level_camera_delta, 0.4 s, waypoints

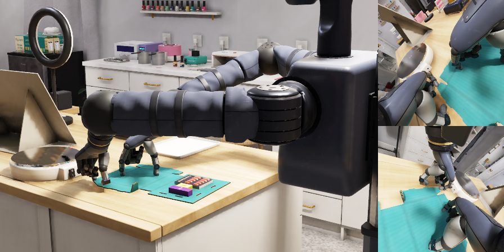R -149 521 1665, 0 100 0, -100 0 -3, 54, tips 14 -1 124, 14 92 125, 6 44 73, -10 41 65, -22 39 59. L -249 531 1589, 4 100 -7, 53 -8 -85, 30, tips 16 -18 107, 15 -81 109, 6 -44 74, -10 -40 66, -22 -39 60. Base. Camera 538, 0 23 97, 100 2 0

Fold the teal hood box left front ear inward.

R503521501500500497498t501502500i501501500m500500499l500500500 L504496499500501500495t500500500i502511497m500500500r500500500l500499500 B500500501
